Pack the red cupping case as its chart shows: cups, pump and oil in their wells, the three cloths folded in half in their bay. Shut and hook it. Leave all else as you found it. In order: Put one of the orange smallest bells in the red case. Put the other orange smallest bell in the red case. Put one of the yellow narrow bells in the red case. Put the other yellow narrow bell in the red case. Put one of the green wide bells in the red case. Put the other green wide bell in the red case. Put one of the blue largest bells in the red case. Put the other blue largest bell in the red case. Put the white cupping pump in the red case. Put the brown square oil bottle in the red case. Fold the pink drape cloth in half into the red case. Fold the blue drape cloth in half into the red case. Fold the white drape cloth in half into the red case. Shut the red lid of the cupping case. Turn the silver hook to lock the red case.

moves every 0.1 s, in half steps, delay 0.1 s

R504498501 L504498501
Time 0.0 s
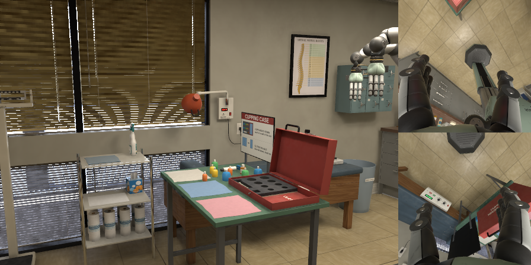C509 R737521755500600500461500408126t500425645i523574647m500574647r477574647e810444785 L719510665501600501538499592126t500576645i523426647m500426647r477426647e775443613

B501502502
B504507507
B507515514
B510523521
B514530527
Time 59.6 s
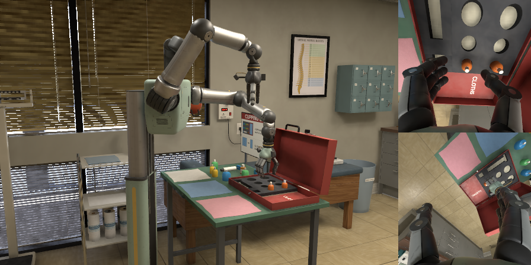C509 R566521653500600500518500598126t500425645i523574647m500574647r477574647e501444607 L594622701500600499592500538065t500542645i523459646m500459647r477459647e560522763

L434494576
L434496576
L434496576
L436496573502500500500
L436496573
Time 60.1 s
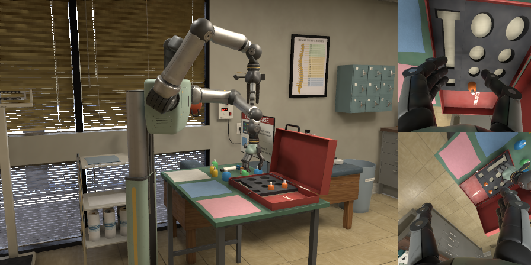C509 R566521653500600500518500598126t500425645i523574647m500574647r477574647e501444607 L578621720500600499592500538065t500542645i523459646m500459647r477459647e553521783

L436496573
L434496574e444492571
L434496574e441488566
L434494574e432492566
L436496573
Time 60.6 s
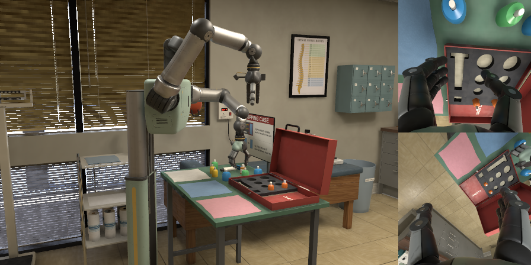C509 R566521653500600500518500598126t500425645i523574647m500574647r477574647e502444607 L560620741501600500592499538065t500542645i523459646m500459647r477459647e537520803

L434496576502500502500
L436496573
L438496573
L436500573
L439506568
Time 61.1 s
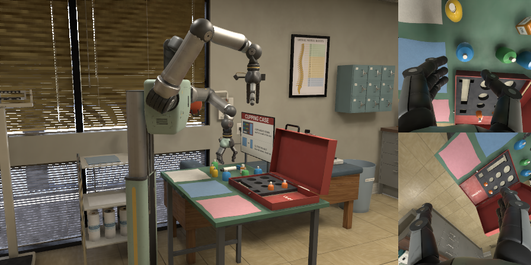C509 R566521653500600500518500598126t500425645i523574647m500574647r477574647e501444608 L543620761500600500592500538065t500542645i523459646m500459647r477459647e512519821

L444516561
L454522551
L462522541
L472518533
L478514523
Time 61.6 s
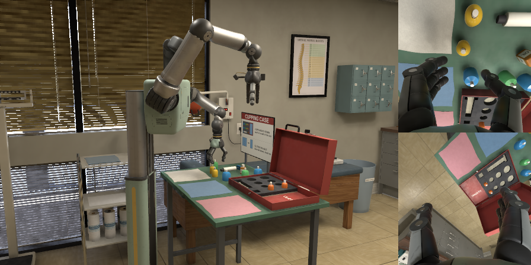C509 R566521653500600500518500598126t500425645i523574647m500574647r477574647e502444608 L529625778500600500593500538065t500542645i523459646m500459647r477459647e486519828

L485508514
hold
hold
hold
L498498498
hold
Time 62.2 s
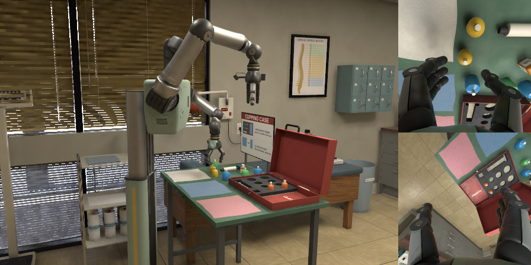C509 R566521653500600500518500598126t500425645i523574647m500574647r477574647e502444608 L527627781500600500592500538065t500542645i523459646m500459647r477459647e483518828

L498506498
L498516500
L498528500
L498536500500502502500
L498538498
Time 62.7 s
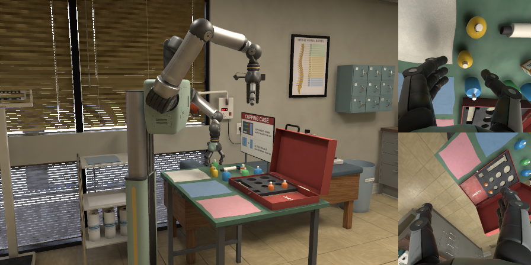C509 R566521653500600500518500598126t500425645i523574647m500574647r477574647e502444608 L526632782500600500593500538065t500542645i523459646m500459647r477459647e485519828

L500536498
L498534498
L496534499
L496530499
L498522498
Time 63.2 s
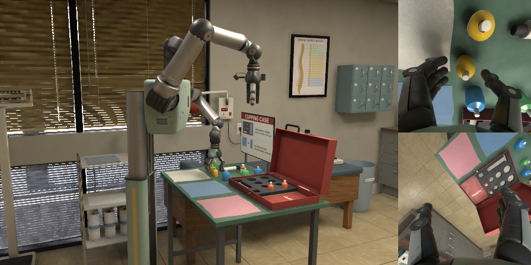C509 R566521653500600500518500598126t500425645i523574647m500574647r477574647e502444608 L527642782499600500593500537065t500542645i523459646m500459647r477459647e493521827

L498512500
hold
L498498498
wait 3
L500498498
L499498496
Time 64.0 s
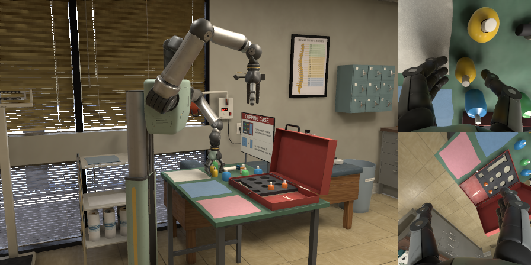C509 R566521653500600500518500598126t500425645i523574647m500574647r477574647e502444608 L527645782500600500593500537065t500542645i523459646m500459647r477459647e495521826

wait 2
Lt500499500i500501500m500501500r500501500
Lt500495500i500505500m500505500r500505500
hold
Lt500495500i500505500m500505500r500505500
Lt500495500i500505500m500505500r500505500
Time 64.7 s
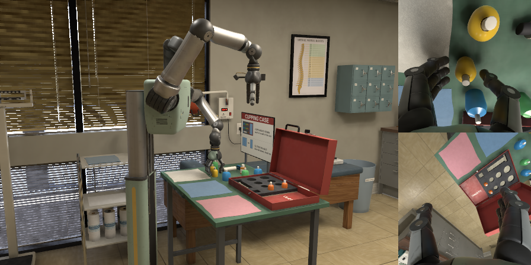C509 R566521653500600500518500598126t500425645i523574647m500574647r477574647e502444608 L527645781500600500593500537057t500538645i523464646m500464647r477464647e495521826

Lt500495500i500505500m500505500r500505500
Lt500495500i500505500m500505500r500505500
Lt500495500i500505500m500505500r500505500
Lt500495500i500505500m500505500r500505500
Lt500495500i500505500m500505500r500505500
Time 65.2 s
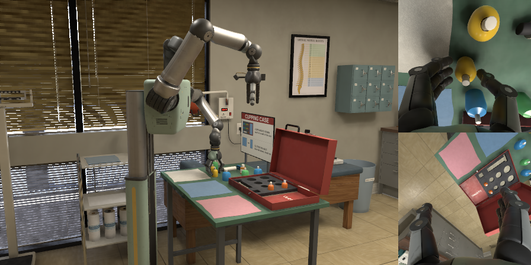C509 R566521653500600500518500598126t500425645i523574647m500574647r477574647e502444608 L527645781500600500593500537043t500532645i523471646m500471647r477471647e495521826

Lt500495500i500504500m500505500r500505500
Lt500495500i500504500m500505500r500505500
Lt500495500i500504500m500505500r500505500
Lt500501500i500504500m500501500r500505500
Lt500501500i500504501r500505500
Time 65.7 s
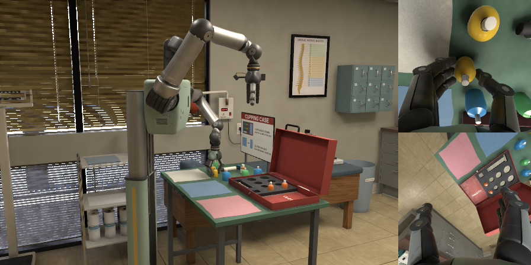C509 R566521653500600500518500598126t500425645i523574647m500574647r477574647e502444608 L527645781500600500593500537036t500528645i523477646m500474647r477478647e495521826

Li500504500m500500499r500505500
Li500505500r500505500
Li500506500r500505500
Lr500505500
Li500501500r500505500
